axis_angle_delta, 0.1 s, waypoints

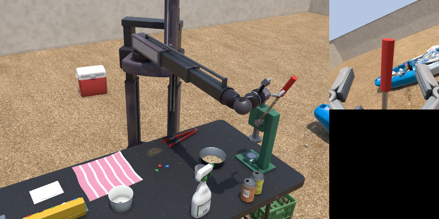R 634 813 608, -69 67 26, 59 73 -34, 70. Camera 1941 657 1160, -85 -22 -48, -26 97 1

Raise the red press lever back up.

done
